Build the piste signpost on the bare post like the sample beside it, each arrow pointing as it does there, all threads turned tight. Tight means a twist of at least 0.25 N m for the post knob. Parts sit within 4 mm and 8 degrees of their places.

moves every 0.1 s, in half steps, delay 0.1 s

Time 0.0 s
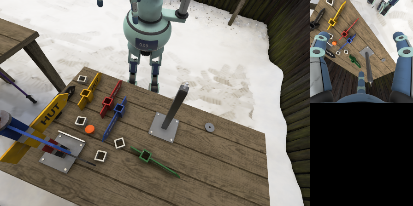C559 R484564381500600501600500500142t500418647i571541647m429541647e508482462

hold
B501502500
B502507500
B504514500
B507520500
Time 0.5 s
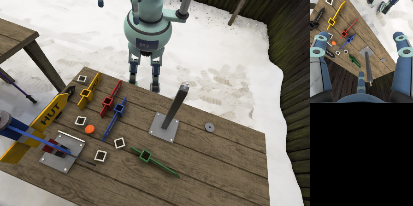C559 R485564380501600500600499500142t500418647i571541647m429541647e509482461

B509525500
B510529500
B510532500
B510533499
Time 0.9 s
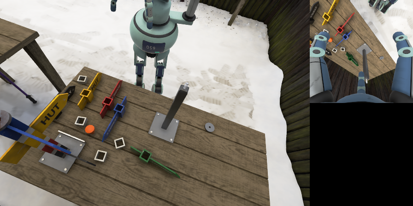C559 R497564376500600501600500499142t500418647i571541647m429541647e520482458

B511534499
B511532500
B510529500
B508524500
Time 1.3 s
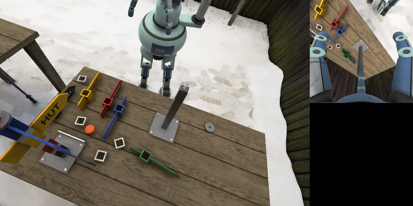C559 R512564371500600501600500499142t500418647i571541647m429541647e534482453

B506518500
B504512500
hold
hold
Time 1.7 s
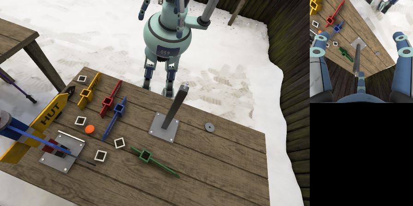C559 R519564369500600501600500499142t500418647i571541647m429541647e543482450

hold
hold
hold
R493510494500504500500t500503500i497498500m503498500
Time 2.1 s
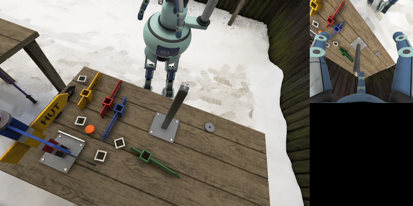C559 R518564369500600501600500499142t500418647i571541647m429541647e543482450

R478524490499512498500t500512500i490494500m510494500
R462544482500522496500i490494500m510494500
R447562473499530494500t500510499i491495499m509495499
R430580465498538490500t500506500i491495500m509495500
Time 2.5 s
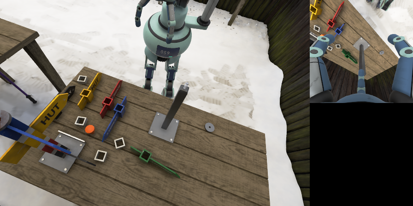C559 R512571366503600500599497487124t500430647i561535647m439535647e541482445

R423588463496540491500t500505500i490495500m510495500
R419592463494544492500t500505500i490494500m510494500
R419592463494544492500t500507500i490494500m510494500
R420592465492544492500t500508500i490494500m510494500
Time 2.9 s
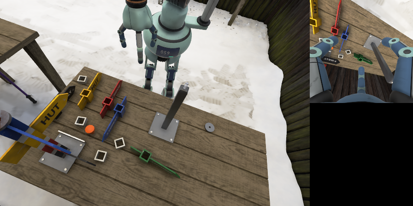C559 R496590358510599496590489457102t500437647i549529647m451528647e532487428

R420596465492546492500t500508500i491495500m509495500
R420596465491546493500t500508500i496498500m504498500
R420596465491546495500t500509500i496498500m504498500
R420594467491546495500t500509500i498499500m502499500
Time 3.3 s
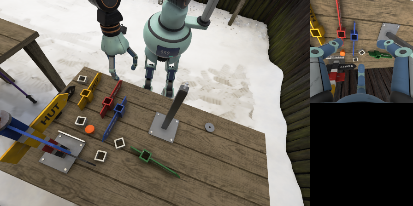C559 R479611350514598487570481431082t500447647i541524647m459524647e517497413

R422596466491546495500t500501500i494496499m506496499
R422596466489548496500t500511498i482489495m518489495
R424592465489548496500t500505499i494497499m506497499
R421590464488546497500t500502500i505503501m495503501
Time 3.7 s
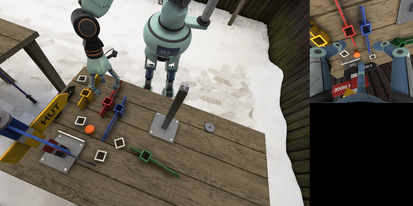C559 R462632342512597477540474412058t500457646i529517644m471517644e502511403

R420588465487546499500t500497501
R421580469487542499500i507504501m493504501
R422574470487540501500
R436554477490530502500
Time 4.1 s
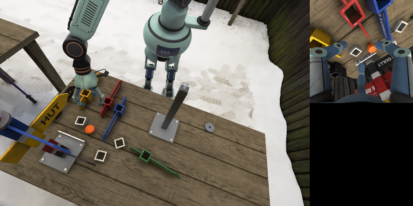C559 R444651335505594467509466406071t500456647i537522646m463522646e489528396

R454538483492522501500
R466526486493516503500
R472518490494512502500
R475516493494510502500
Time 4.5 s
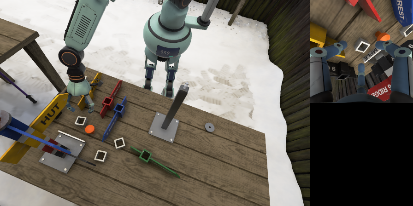C559 R434659331498592462495461408072t500456647i538522646m462522646e483539394

R478516494496508502500
R488508497
R497502499498502501500
hold
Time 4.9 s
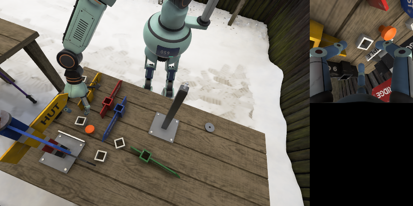C559 R430661330496591460490460409072t500456647i538522646m462522646e481543394

hold
Rt500510500i501501500m499501500
Rt500514503
Rt500512504
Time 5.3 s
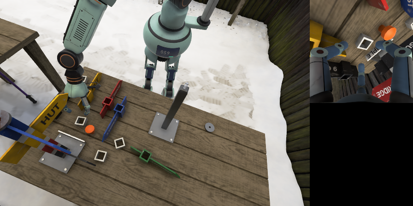C559 R430662330496591459490459409069t500461647i538522646m462522646e481543394

Rt500514502
Rt500519498
Rt500521496
Rt500516496
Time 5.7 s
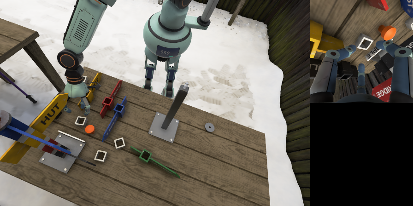C559 R430662330496591459490459409054t500485648i539523646m461523646e481543394

hold
hold
hold
R500502500
R501508497
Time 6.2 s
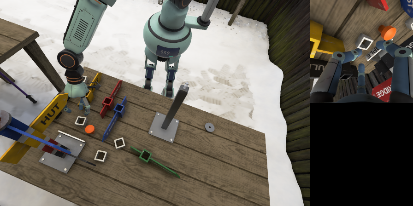C559 R430662330496591459490459409048t500493646i539523646m461523646e481543394

R503516497
R501524497
R500528496
R499532494
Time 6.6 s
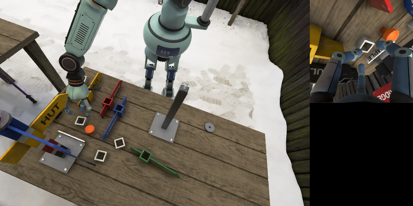C559 R431666329496591459490459409048t500493646i539523646m461523646e480545393

R499536494
R499536494
R499532494
R498526496
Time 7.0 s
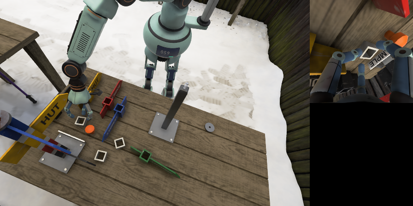C559 R431673328496591459490459409048t500494646i539523646m461523646e479552392

R498520496
R499514498
hold
hold
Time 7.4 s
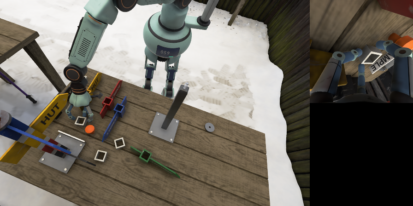C559 R431677327496591459490459409048t500494646i539523646m461523646e479556391

hold
Ri488493501m512493501
Ri489493502m511493502
Ri489493501m511493501
Ri487492499m513492499
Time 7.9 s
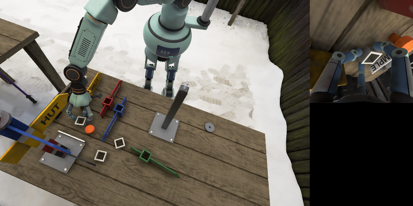C559 R431677327496591459490459409037t500494646i531518648m469518648e479556391

Ri486492498m514492498
Ri485493497m515493497
Ri486496497m514496497
hold
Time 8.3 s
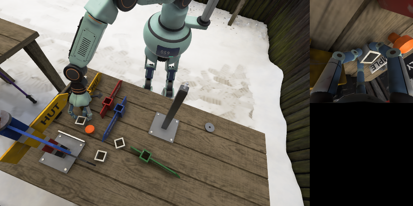C559 R431677327495591459490459409029t500494646i527513649m472513649e479556391

R502504499
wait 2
R500490500
R502472499
R506450499500498500500
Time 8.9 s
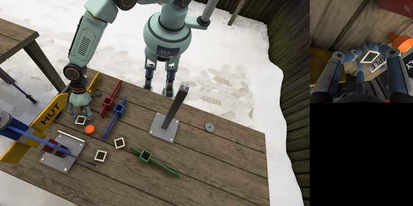C559 R431675327495591459490459409028t500494646i527512649m472512649e479555391

R514432503502494499500
R534422507503486497500
R555418511503478497500
R575414513502470495500
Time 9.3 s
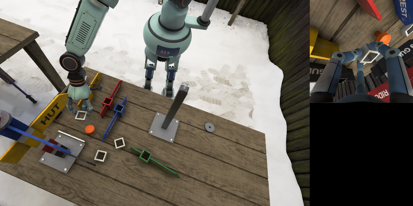C559 R436660328499592460496460409028t500494646i527512649m472512649e482543393

R590418518504464494500
R598420516503460492500
R599420512501460493500
R596420505500462496500
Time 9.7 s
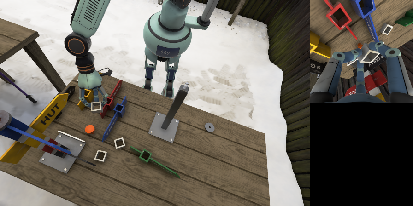C559 R456642332513592463519461410028t500494646i527512649m472512649e491525397

R595414498500462496500
R589410490498462496500
R582408484499462498500
R580402479498464501500
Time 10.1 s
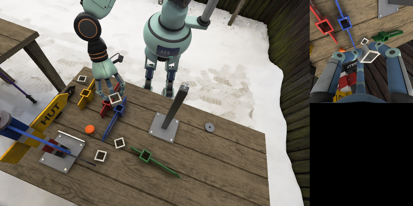C559 R476623331524591467543459419028t500494646i527512649m472512649e503511401

R579400475498466501500
R579398477498466501500
R578398479496468502500
R579400481496468500500
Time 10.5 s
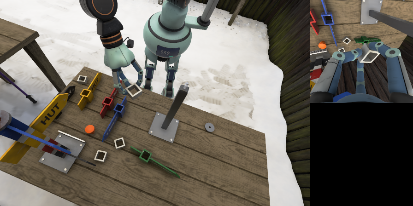C559 R493601327531591473562459433028t500494646i527512649m472512649e515502406

R583404486497468499500
R590410487497466499500
R595422488497466499500
R598442484498466501500
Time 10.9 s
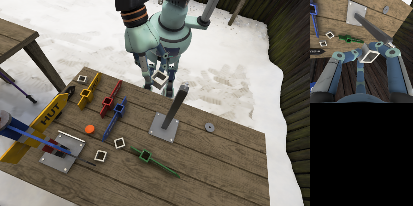C559 R512580324536591479577458452028t500494646i527512649m472512649e524496411

R595462483499470503500
R571482487501480502500
R548494490500486500500
R524500494
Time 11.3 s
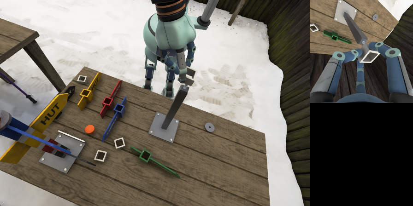C559 R530573322538592486586460468028t500494646i527512649m472512649e531494412

hold
hold
hold
hold
R499512498
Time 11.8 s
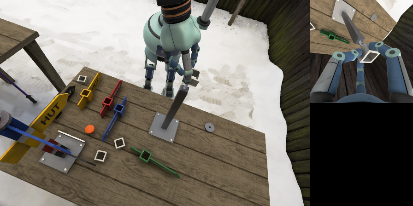C559 R532573321538591486586459469028t500494646i527512649m472512649e531495411

R498526496501498497500
R497544497
R495556498500498496500
R496550500
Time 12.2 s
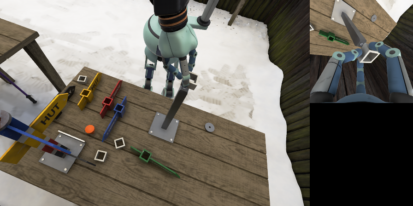C559 R532579321539591487586459470028t500494646i527512649m472512649e530496409

R497538499
R500538500
R500548500
R500566500
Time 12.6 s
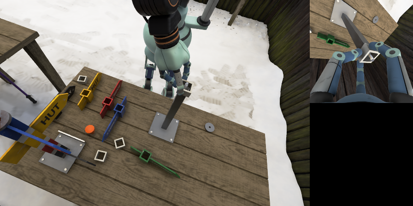C559 R531589321541590487585457470028t500494646i528512649m473512649e529499405

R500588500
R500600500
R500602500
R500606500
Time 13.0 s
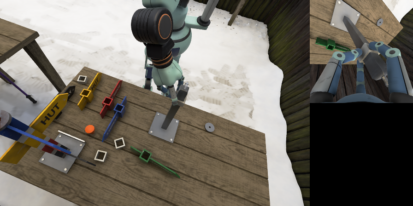C559 R531607321541590488585457470028t500494646i528512649m473512649e527504399

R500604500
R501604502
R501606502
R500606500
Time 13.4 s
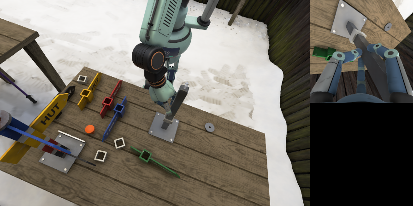C559 R532633321541590488585457470020t500494646i521511648m480511648e524517387

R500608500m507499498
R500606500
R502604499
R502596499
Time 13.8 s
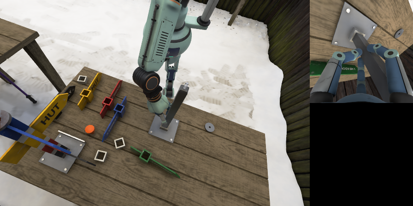C559 R532654321541590488585457470020t500494646i521511648m479511648e522528379

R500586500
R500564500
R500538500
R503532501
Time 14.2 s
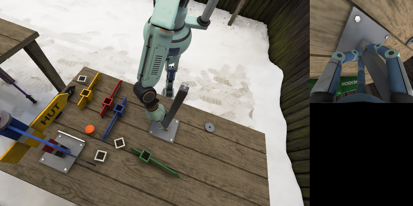C559 R531670321542590487585457471023t500494646i524514648m479513648e520541373

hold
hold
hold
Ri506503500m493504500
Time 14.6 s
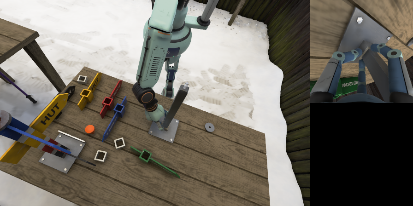C559 R531672321542590487585456471029t500494646i526518648m476516648e519542373

Ri515508500m486508500
Ri516509500m486509500
Ri513508499m486509499
Ri502501500m495503500
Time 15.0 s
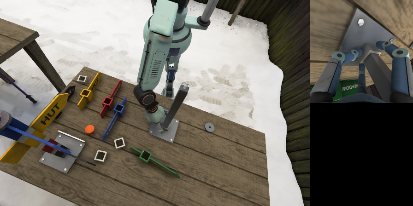C559 R532675321541590487585457470049t500493646i540525649m463524648e520544372

Rt500501500i496498500m501499500
Ri494496500
Rm503498500
Ri498499500m502499500
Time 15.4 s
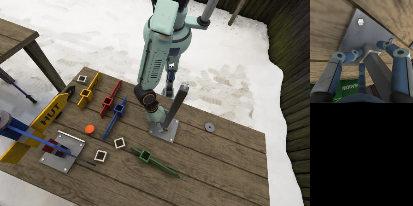C559 R532675321541590487585457470049t500494646i538524648m461524648e520544372

hold
hold
R496488502t500470500i495495498m506495498
R487472501t500459498i496495498m505495498
R468452507t500471499m503496499
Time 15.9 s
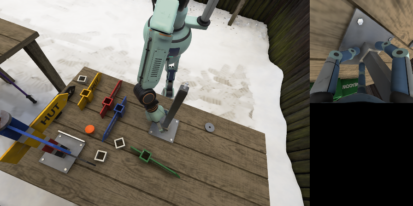C559 R531673321541590487585457470053t500478647i534521647m465521647e520543373

R448434511499500503500t500492500
R419432515497500508500t500503501
R398440520496500511500
R386454523497502512500
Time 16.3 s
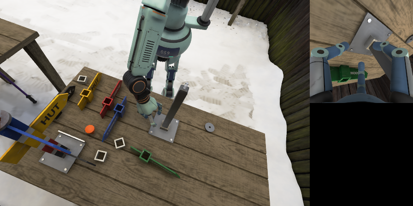C559 R517659324537592485587460471061t500461646i533519646m467519647e515533379

R378464526495502513500
R379474528495500513500
R375478528496500515500
R378486526497502514500
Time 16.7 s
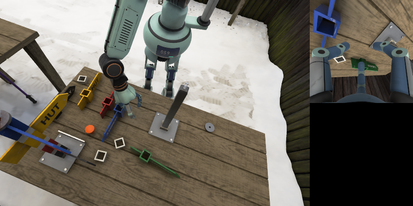C559 R490652329529594481590467472060t500462646i533519646m467519647e505527386

R377490527497502514500
R377496527498502516500
R377498527496504517500
R377500529496504515500
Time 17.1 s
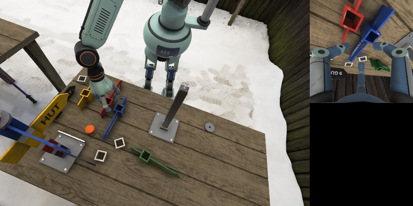C559 R463650335518596479593476471060t500462646i533519646m467519647e495528392

R374502532496502517500
R378500531496502517500
R379498532496502517500
R377496533495504519500
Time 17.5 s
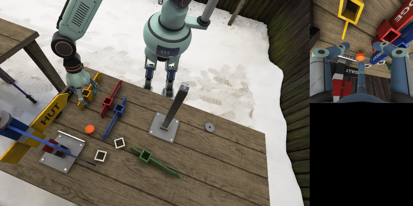C559 R435650341507597475594486470060t500462646i533519646m467519647e484533397

R381494532495504519500
R388500528494504518500
R405508523496502515500
R435520511498502512500
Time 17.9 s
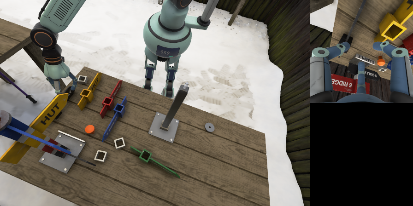C559 R409650347494596471595496468060t500462646i533519646m467519647e474539403

R463526501499502507500
R488520497
hold
hold
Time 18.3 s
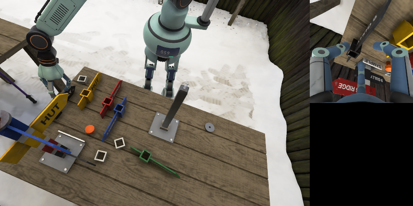C559 R402654348490595471595500468060t500462646i533519646m467519647e470547404

hold
R500506496t500505500i495497500m505497500
R499516494t500511500i490494500m511494500
R498532490t500511500i490494500
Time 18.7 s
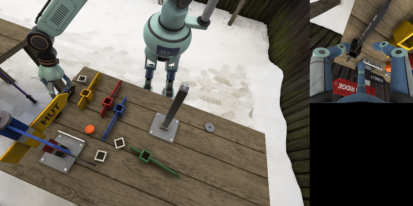C559 R402655347490595471595500468055t500465646i531517646m469518647e470547404

R496542485t500503500i495497499m505497499
R497552482t500513495i482490492m518490492
R496552485t500504499i495497498m506497498
R495540489t500512496i485492494m515491493
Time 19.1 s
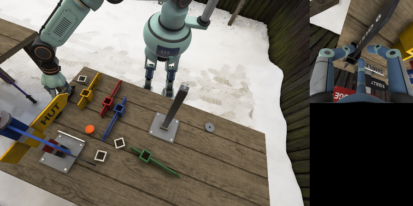C559 R401664344490595471595500468024t500478644i516509643m484509643e469556402

R497526493t500498502i501501502m499501502
R500514496t500495503i508505504m492505504
hold
Ri507504503
